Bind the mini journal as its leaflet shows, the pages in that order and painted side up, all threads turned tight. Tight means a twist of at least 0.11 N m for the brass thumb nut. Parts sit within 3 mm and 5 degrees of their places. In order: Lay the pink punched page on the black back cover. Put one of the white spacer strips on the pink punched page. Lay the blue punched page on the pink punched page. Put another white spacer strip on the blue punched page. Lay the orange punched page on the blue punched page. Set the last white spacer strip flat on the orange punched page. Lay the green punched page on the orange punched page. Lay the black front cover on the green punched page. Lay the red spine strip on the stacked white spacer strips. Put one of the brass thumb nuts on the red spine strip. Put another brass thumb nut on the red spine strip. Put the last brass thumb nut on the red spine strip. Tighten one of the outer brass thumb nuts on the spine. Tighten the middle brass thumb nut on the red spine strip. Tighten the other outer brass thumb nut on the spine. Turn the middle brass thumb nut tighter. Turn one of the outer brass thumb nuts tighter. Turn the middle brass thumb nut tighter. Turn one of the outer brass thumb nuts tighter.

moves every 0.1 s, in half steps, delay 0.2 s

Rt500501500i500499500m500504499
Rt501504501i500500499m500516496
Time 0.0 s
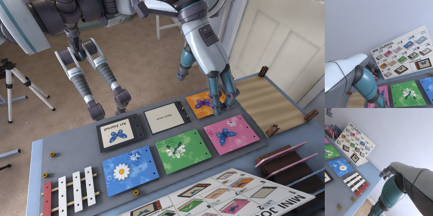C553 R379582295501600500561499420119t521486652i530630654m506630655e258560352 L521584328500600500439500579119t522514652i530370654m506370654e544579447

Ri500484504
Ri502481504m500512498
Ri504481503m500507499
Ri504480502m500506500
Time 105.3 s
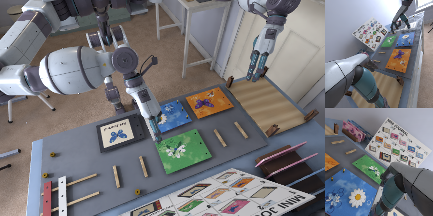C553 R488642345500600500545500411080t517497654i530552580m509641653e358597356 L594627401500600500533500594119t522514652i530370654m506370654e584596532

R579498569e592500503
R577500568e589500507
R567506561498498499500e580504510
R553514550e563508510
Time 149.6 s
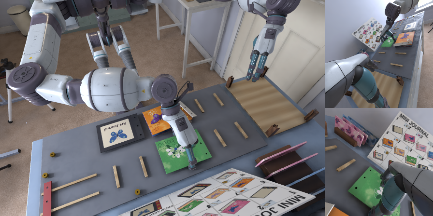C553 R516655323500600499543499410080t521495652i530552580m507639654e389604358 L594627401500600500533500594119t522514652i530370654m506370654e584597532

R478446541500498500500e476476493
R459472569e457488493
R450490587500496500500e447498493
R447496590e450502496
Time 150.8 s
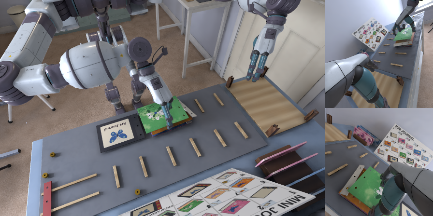C553 R496644359501600499547499412080t521495652i530552580m507639654e370601356 L594626401500600500533500594119t522514652i530370654m506370654e584597532

hold
hold
hold
hold
hold
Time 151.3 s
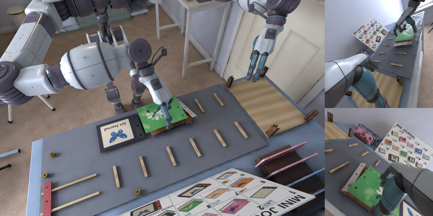C553 R496646360500600500547500412080t521495652i530552580m507639654e370601356 L594627401500600500533500594119t522514652i530370654m506370654e584597532

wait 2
R507500486
R518500469
R530500448
R539500434500502500500e526494501
R546500420e535490502
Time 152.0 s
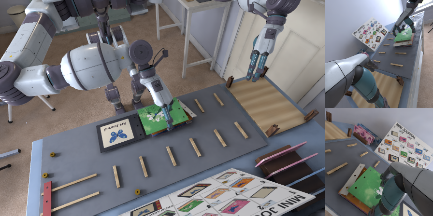C553 R497645357500600500547500412080t521495652i530552580m507639654e371601356 L594626401500600500533500594119t522514652i530370654m506370654e584597532

R550498413498504499500e539492502
R553498410498504499500e548496503
R550502411498504499500e550498504
R545512422e542502506
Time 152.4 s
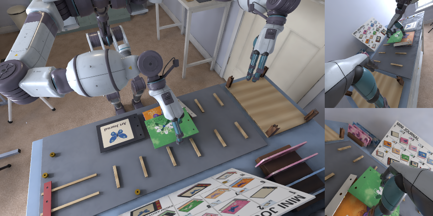C553 R506645341500600501545501411080t521495652i530552580m507639654e379599356 L594627401500600500533500594119t522514652i530370654m506370654e584597532

R535524439497502498500
R519536464
R506540487
R500534500
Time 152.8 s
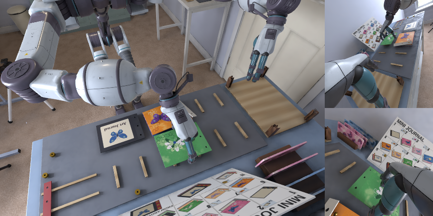C553 R516648325499600501543501410080t521495652i530552580m507639654e388600357 L594627401500600500533500594119t522514652i530370654m506370654e584597532

R500520500
hold
hold
R500502500
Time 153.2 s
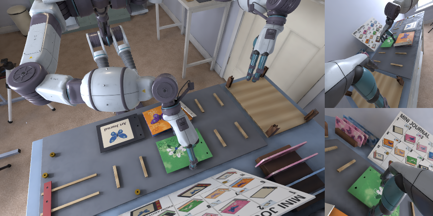C553 R517654323500600500543500410080t521495652i530552580m507639654e389604358 L594627401500600500533500594119t522514652i530370654m506370654e584597532

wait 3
R500502500
hold
hold
Rt497499501m500514496
Rt497505503m500519493
Rt497505503
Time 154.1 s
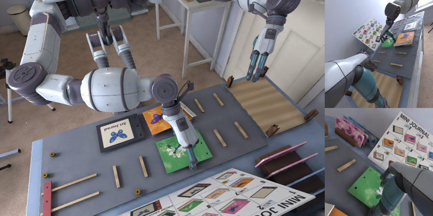C553 R517655323500600500543500410080t521494652i530552580m507639654e389604358 L594627401500600500533500594119t522514652i530370654m506370654e584597532

R500502500t498504501m500511496
Rt498491496m500499501
Rt498482493m500495503
Rt498479492m500494503
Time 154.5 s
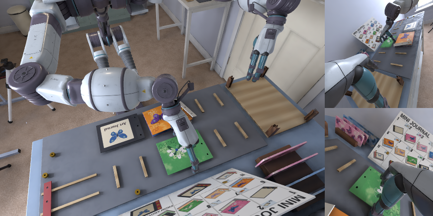C553 R517655323500600500543500410089t518496654i530552580m507659647e389604358 L594627401500600500533500594119t522514652i530370654m506370654e584597532

Rt500493498m500496502
Rt501509504m499498501
Rt502521507
Rt500511504m499500500
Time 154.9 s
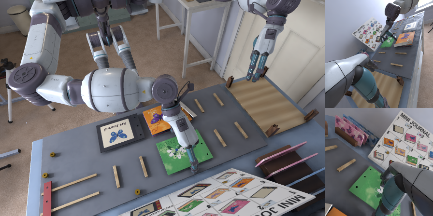C553 R517655323500600500543500410103t517479648i530552580m507652650e389604358 L594627401500600500533500594119t522514652i530370654m506370654e584597532

Rt500503501
R500498500
R500486500t499496499
R500468500t499495498e499478497
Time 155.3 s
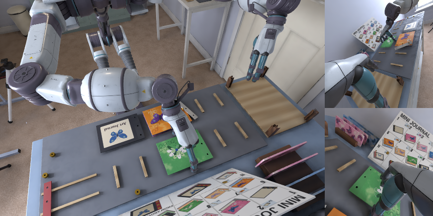C553 R517655323500600500543500410089t518492653i530552580m506652650e389604358 L594627401500600500533500594119t522514652i530370654m506370654e584597532

R501444503t500498500e498466496
R501430510500498500500t500502501e502466497
R502438540498494499500e495472497
R505458573497490498500e492480497
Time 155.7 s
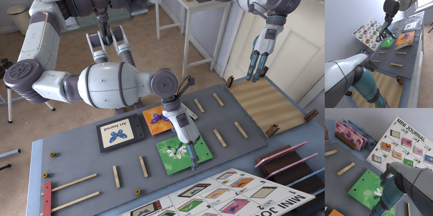C553 R517647324500600500543500410093t517489652i530552580m506652650e389600357 L594627401500600500533500594119t522514652i530370654m506370654e584597532

R506480593494486498500e489492498
R506494600496484499500t500501500e496500499
R506502603497484498500e500506500
R508502604497484498500e504506501
